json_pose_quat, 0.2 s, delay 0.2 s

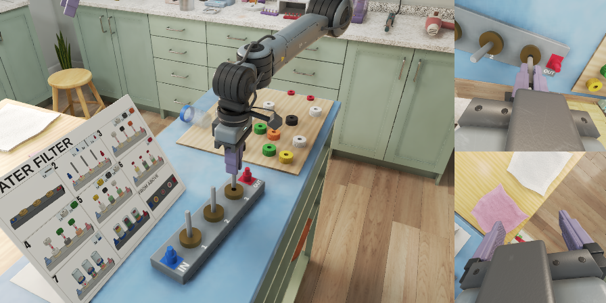R 429 -382 353, 46 -14 -88, -29 -96 0, 94. L 378 280 114, 0 0 -100, -92 -40 0, 10. Base. Camera 839 780 638, -54 -61 -58, -74 67 -1
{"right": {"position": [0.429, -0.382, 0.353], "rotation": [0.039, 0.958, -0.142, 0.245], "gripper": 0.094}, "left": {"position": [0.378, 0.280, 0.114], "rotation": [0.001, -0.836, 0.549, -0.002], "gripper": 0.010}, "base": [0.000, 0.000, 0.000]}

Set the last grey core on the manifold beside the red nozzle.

{"left": {"position": [0.378, 0.280, 0.108], "gripper": 0.000}}
